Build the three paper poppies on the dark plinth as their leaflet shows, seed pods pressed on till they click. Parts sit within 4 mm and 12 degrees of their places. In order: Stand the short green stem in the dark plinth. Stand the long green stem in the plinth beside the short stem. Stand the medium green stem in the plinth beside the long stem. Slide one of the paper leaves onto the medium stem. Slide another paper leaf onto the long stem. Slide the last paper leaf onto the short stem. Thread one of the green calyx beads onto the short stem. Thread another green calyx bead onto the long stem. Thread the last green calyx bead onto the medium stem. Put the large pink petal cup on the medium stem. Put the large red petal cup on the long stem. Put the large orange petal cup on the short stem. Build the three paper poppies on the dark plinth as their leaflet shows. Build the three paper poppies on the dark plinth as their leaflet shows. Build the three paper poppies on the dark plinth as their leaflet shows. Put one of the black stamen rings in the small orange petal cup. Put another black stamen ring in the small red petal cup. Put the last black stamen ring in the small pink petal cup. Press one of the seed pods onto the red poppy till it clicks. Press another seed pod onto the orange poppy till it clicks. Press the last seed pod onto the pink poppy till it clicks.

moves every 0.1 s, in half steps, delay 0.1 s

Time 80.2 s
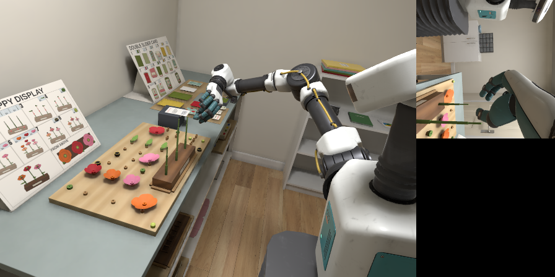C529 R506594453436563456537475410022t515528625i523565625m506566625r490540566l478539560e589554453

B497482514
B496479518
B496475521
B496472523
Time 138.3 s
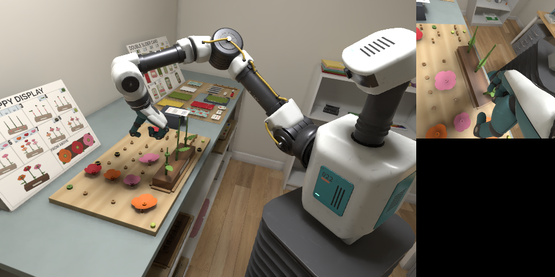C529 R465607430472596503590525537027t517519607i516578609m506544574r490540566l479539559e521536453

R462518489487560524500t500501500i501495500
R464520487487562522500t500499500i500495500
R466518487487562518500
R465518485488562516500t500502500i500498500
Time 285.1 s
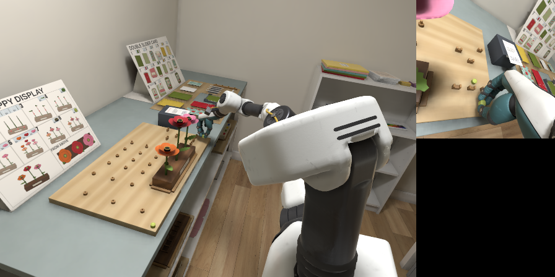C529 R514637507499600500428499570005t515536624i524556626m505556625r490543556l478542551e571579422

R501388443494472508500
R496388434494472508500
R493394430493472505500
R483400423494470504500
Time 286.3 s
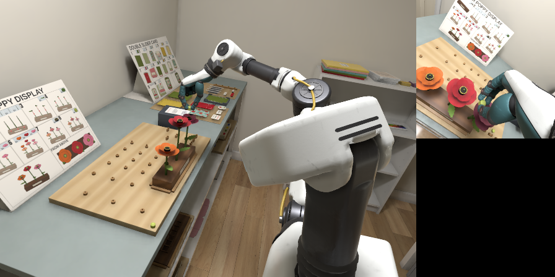C529 R495588461498600495401498515005t515536624i524556626m505556625r490543556l478542551e579555411

R481500466507484499500
R494502484504492500500
hold
hold
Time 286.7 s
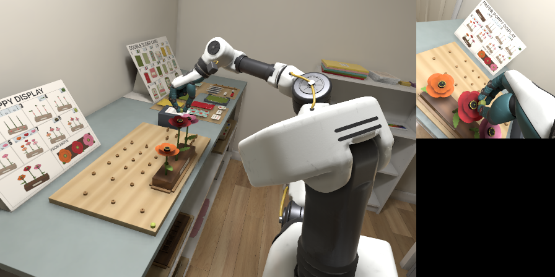C529 R490588453500600500400500502005t515536624i524556626m505556625r490543556l478542551e577551409

R501510494496500509500
R503524490494500517500
R503526493
R503516495
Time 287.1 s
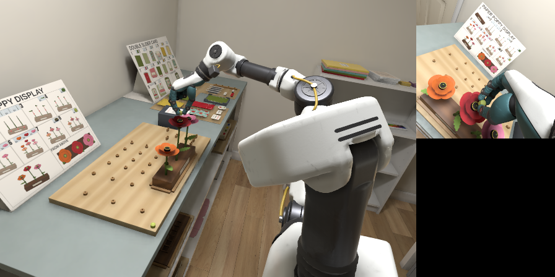C529 R490590452494600498400494502005t515536624i524556626m505556625r490543556l478542551e581555411

R500508496500500500500
R500504496
R502502496
R502502496
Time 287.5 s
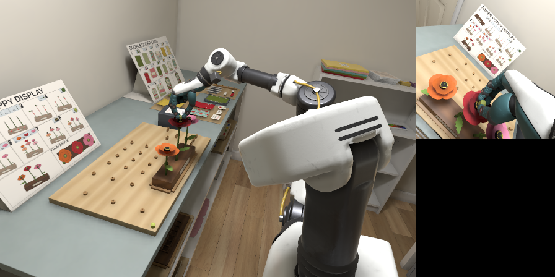C529 R490593452492600497400493502005t515536624i524556626m505556625r490543556l478542551e583557412

hold
hold
R502496496
hold
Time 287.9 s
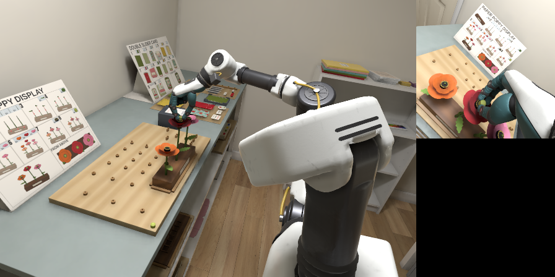C529 R490594452492600497400492502005t515536624i524556626m505556625r490543556l478542551e583557412

hold
hold
R501496498
R501498498
hold
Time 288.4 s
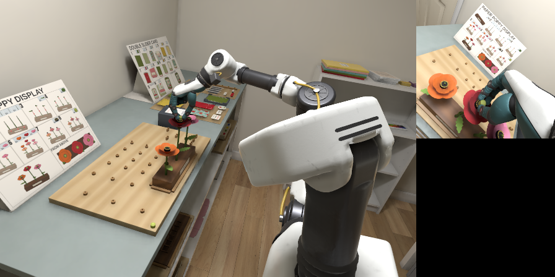C529 R490594452492600497400493502005t515536624i524556626m505556625r490543556l478542551e583557412

hold
hold
R495498496502500496500
R489502495501500494500
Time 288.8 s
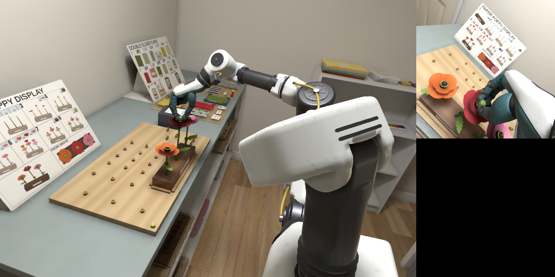C529 R490594452493600497400493502005t515536624i524556626m505556625r490543556l478542551e583557412

R491502496
R497504496
R502504496
hold
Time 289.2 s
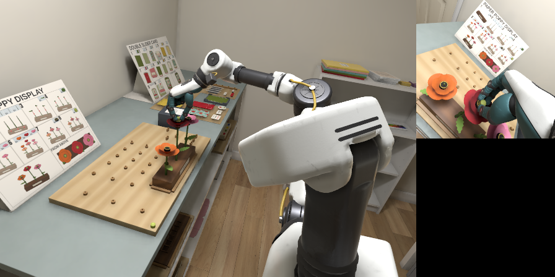C529 R489595452495600498400495502005t515536624i524556625m505556625r490543556l478542551e580556412

R502504496
hold
R501500498
R501496498
R502494496
R502490496
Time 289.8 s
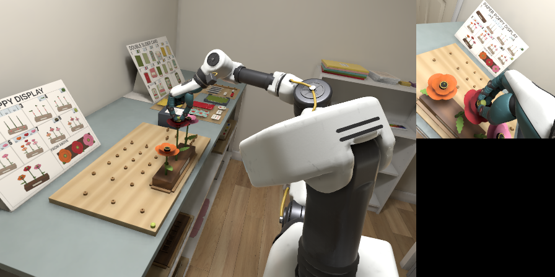C529 R489595452495600498400495502005t515536624i524556625m505556625r490543556l478542551e580556412

hold
hold
hold
hold
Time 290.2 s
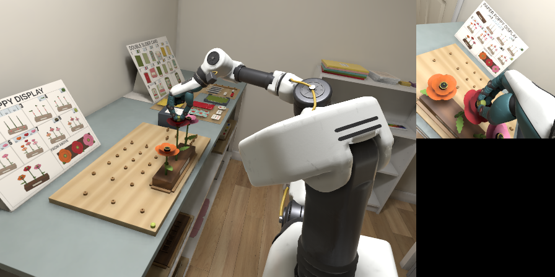C529 R489594452495600498400495502005t515536624i524556625m505556625r490543556l478542551e580555412

R502496496500506500500
R502498496500510500500
R502500496500512500500
R502500496500510500500t501510497m500496499
R502498496502506501500
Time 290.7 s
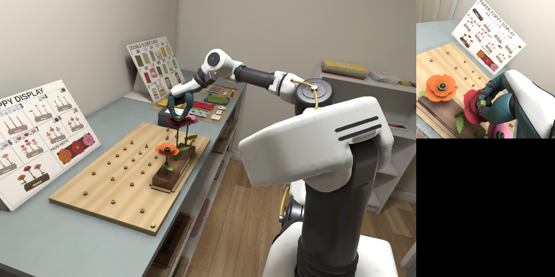C529 R489595452495600498400495508005t515536624i524556625m505556625r490543556l478542551e581555411

hold
hold
Rt501507498i499496498m500497498
Rt500502499i500499499m500499499
Rt500499500i500501500m500501500
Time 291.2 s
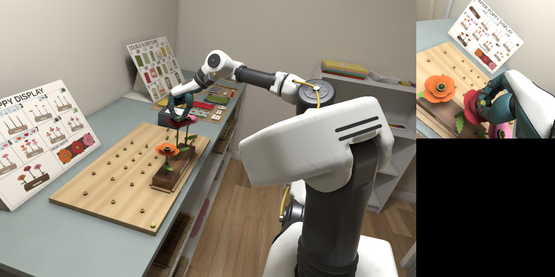C529 R489595452495600498401495510006t515535624i524557625m505556625r490543556l478542551e582556411

Rt500497500i500503500m500503500
Rt500496500i500504500m500504500
Rt500497500
Rt500499500i500503500m500504500r500498502l500499502
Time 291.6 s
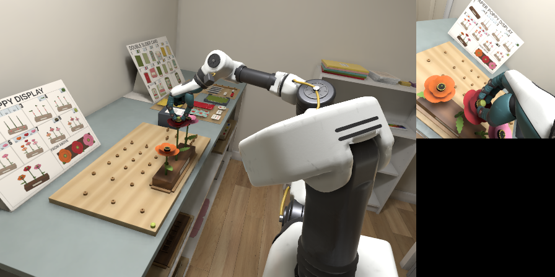C529 R489595452495600498401495510013t515532624i524560625m506560625r490543556l478542551e582556411

Rr500499504l500499503
Rr500497504l501498506
Rm501500500r500499505l501499503
Rr500500504l501498503
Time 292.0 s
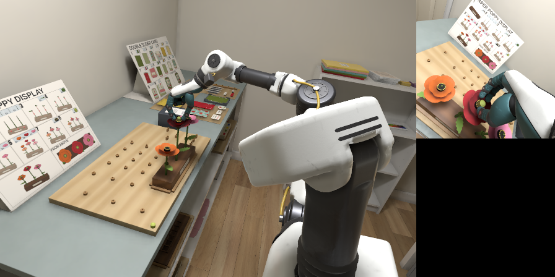C529 R489595452495600498401495510016t515531624i524562625m506563625r490541560l478540555e582556411

R502490496r500500504l501499503
R502482496r500500502
R502468496r500500502l500500502
R502460496r500500502
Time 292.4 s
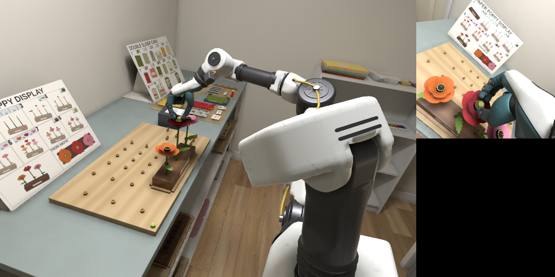C529 R489593452495600498401495510016t515531624i524562625m506562625r490540564l479539558e582555411

R500470496l500500501
hold
R501496498
hold
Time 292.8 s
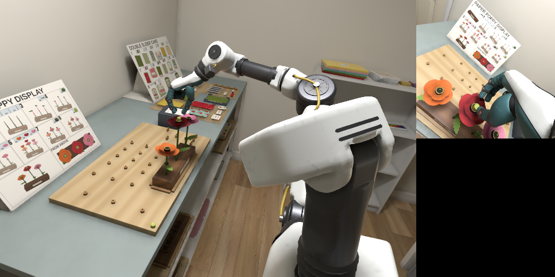C529 R489588452495600498401495510016t515531624i524562625m506562625r490540566l479539559e580552410

R502496492t500497500i500502500m500503500
R492494470500494500500
R483496443501484498500i500502500m500502500
R475512413501474498500
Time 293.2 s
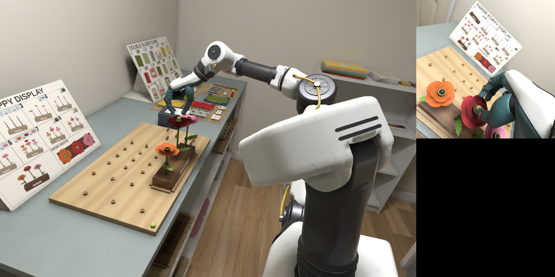C529 R488588449495600498400495507021t515529624i524564625m507565625r490540566l479539560e580552409

R474530392499466497500
R477550385499462497500
R480562389498462499500
R484574390498462499500
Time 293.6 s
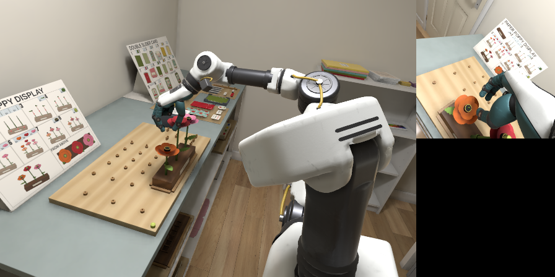C529 R482596427498600498401498483021t515529624i524565625m507565625r490540566l479539560e580550408

R487578392498462499500
R490580391499464497500
R493580395500466500500
R497584394500464500500
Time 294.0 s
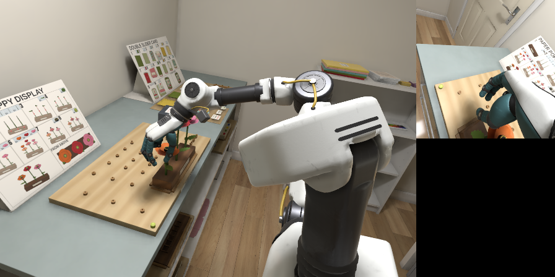C529 R480613405501600497409499458021t515529624i524565625m507565625r490540566l479539560e577550408

R499584400502466501500
R501584410502468501500
R505582420503470504500
R504570446503478504500
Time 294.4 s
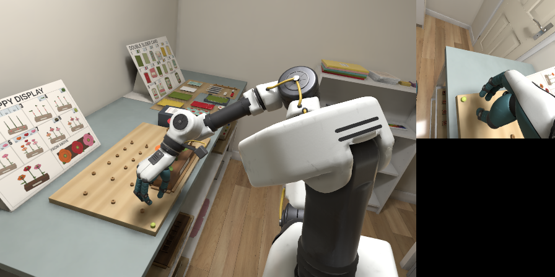C529 R479631386501600499422500437021t515529624i524565625m507565625r490540566l479539560e568548408

R502552472501486503500
R502528487
hold
R501496498502500501500
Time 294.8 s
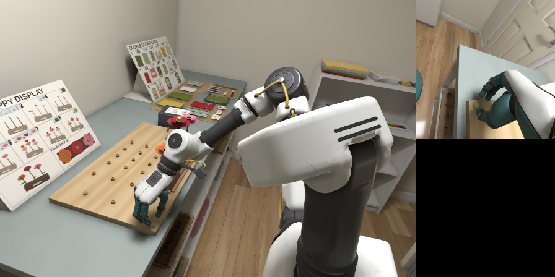C529 R480641381500600499428500431021t515529624i524565625m507565625r490540566l479539560e560549409

R501496498
hold
hold
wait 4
R503514499
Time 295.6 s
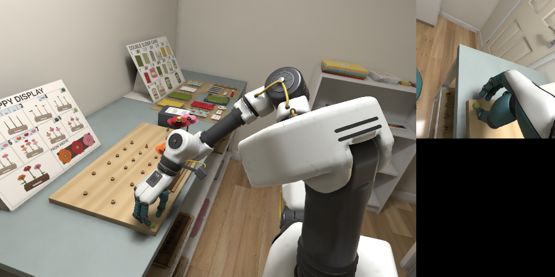C529 R480641381500600500428500431021t515529624i524565625m507565625r490540566l479539560e560549409

R505530498
R505530498
R501518498
R502508496
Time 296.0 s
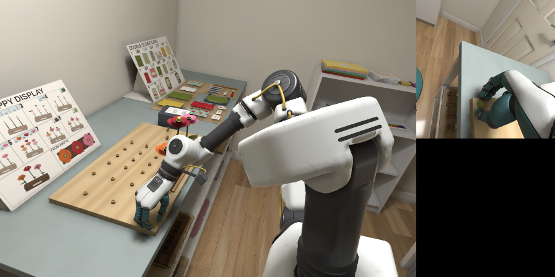C529 R480646381500600500428500431021t515529624i524565625m507565625r490540566l479539560e559552410

R502500496
hold
hold
R499500497
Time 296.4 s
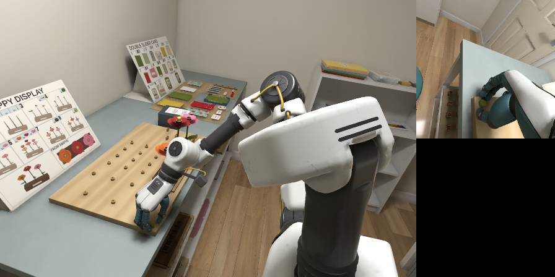C529 R480647381500600500428500431021t515529624i524565625m507565625r490540566l479539560e559552411

Rt500500501
hold
hold
R501502498t500501500
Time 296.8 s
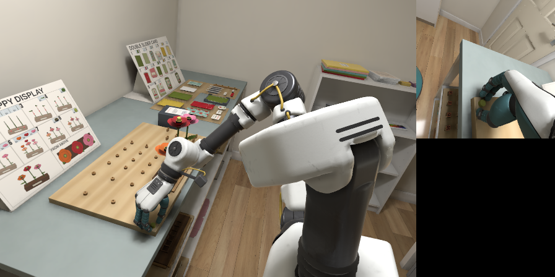C529 R480647381500600500428500431021t515528625i524565625m507565625r490540566l479539560e558552410

hold
Rt500506500i500495500m500495500
R501500498
Rt500506500i500495500m500495500
R502500496t500506499i500497500
R502500496t500509497i500498499m500498499r500500499
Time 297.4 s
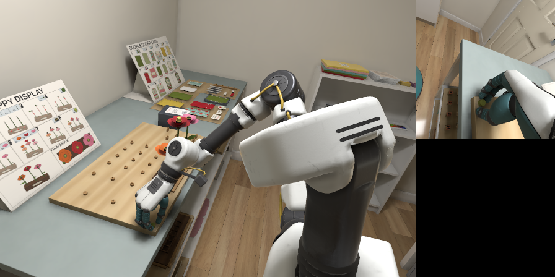C529 R480647381500600500428501431015t515530625i524560625m507560625r490540566l479539560e558552410

Rt501513496i499496498m500496498r500500497l500500498
Rt501515495i499494498m499494497l501500497
R501496498i499493498m499493497r500500497
Rr500500497l501501497
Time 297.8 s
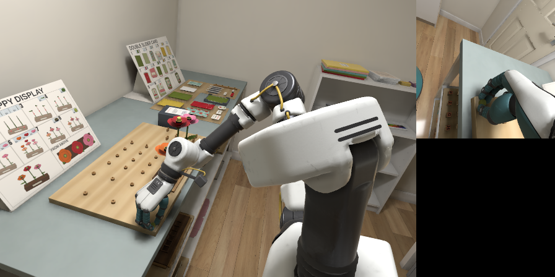C529 R480647381500600500428500431006t515537624i524558625m506558624r490540564l479539558e558552411

Rm500494498r500500497
Rr500500497l500500498
Rr500500497l500500498
hold
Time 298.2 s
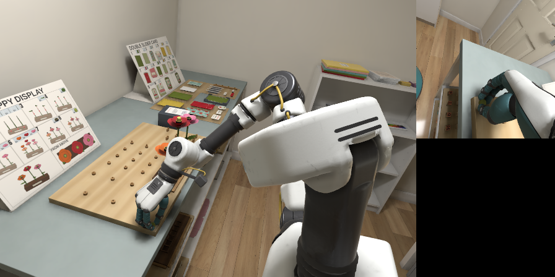C529 R480647381500600500428500431005t515537624i524557625m506557625r490540560l479540555e559552411

R502492496r500501497l500501498
R501472498
R500446504500502500500
R499422526498504499500r499501499l500501499
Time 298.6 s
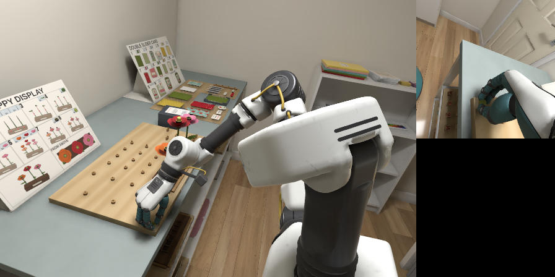C529 R480645381500600500428500431005t515537624i524557625m506558625r490541557l479540552e560552410

R498408550498508499500
R500406573498510499500
R502410583499510497500t501511496i498494498r500502499
R502412588501512498500
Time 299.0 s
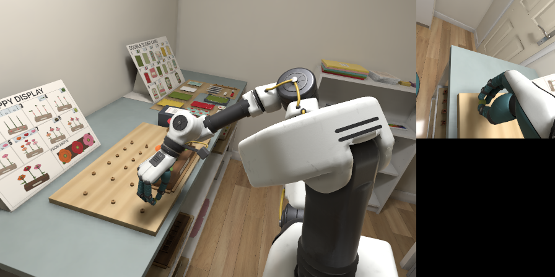C529 R480628391500600499425499434005t515537624i524557625m506557625r490542556l478541551e569549409

R503414586503514499500
R508416590502514501500
R509422593502514501500
R509442593503514499500
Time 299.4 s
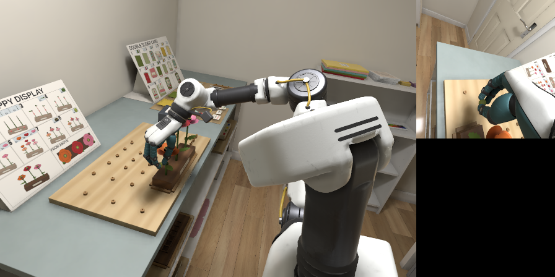C529 R481610410500600499419499442005t515537624i523558625m506557625r490543556l478541551e574549408

R506462589503514499500
R505484569501512498500
R503498544500508500500
R502502519
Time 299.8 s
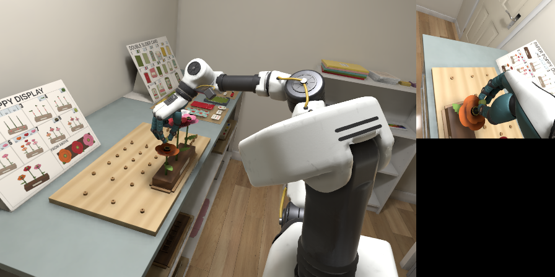C529 R482602428500600500413500450005t515537624i523558625m506557625r490543556l478541551e572550409

R501498503502502501500
hold
hold
Rt500511497m500494497
